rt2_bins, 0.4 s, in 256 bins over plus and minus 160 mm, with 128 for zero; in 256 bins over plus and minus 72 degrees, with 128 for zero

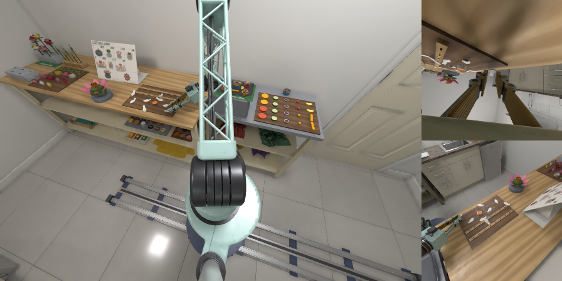R 518 -518 54, 73 53 -44, -60 80 -4, 25. Base. Camera 1 141 745, 18 -55 -81, -95 -31 0

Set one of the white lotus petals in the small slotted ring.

0 175 129 151 109 131 143 255 128 128 128
